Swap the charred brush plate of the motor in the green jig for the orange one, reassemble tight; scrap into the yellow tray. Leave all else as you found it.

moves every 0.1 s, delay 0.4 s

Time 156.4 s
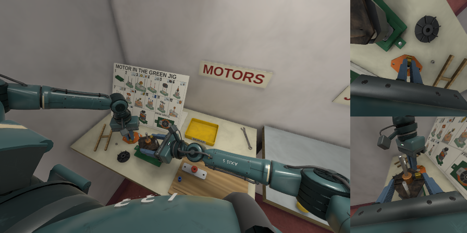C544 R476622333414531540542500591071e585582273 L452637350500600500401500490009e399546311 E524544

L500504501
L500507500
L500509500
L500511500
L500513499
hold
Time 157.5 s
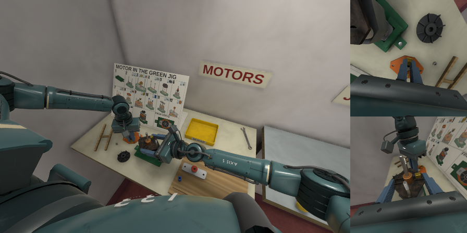C544 R476622333414531540542500591071e585583274 L452640351499600500401499489009e400546313 E524544

hold
hold
L500500500500500500510
hold
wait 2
L500499500
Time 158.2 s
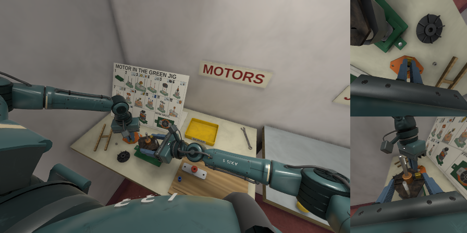C544 R476622333414531540542500591071e585582273 L452639350500600500401500489009e400546312 E524544

L500491500
L502480500500501500500
L509468497500505500500
L517459493500509500500
L524457490500513500500
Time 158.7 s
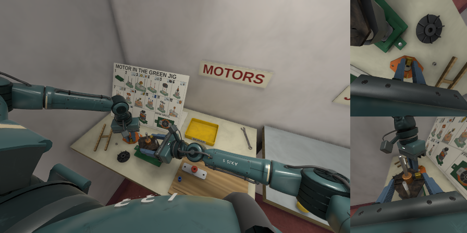C544 R476622333414531540542500591071e585582273 L452639350499600500401499489019e400546312 E524544

L529460488499516500500e507489507
L532461487499517500500e511487511
L532462487500517500500e512487512
L531465487500517500500e515486513
L530471487499516500500e516488514
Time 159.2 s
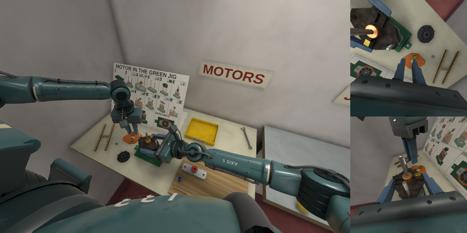C544 R476622333414531540542500591071e585582273 L461619346500600500400500505019e398543310 E524544

L525484489499514500500e516493513
L517499493500510500500e513497510
L509517496500505500500e508504507
L503530498e505508505
L501532500
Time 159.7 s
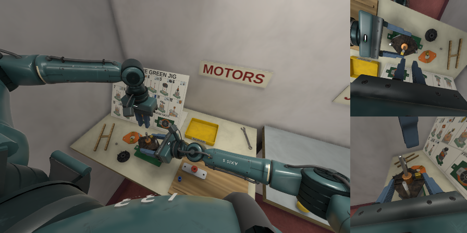C544 R476621333414531540542500591071e585582273 L476602340499600500406499533019e405536317 E524544

L500525501
L500514500
hold
L500500500
hold
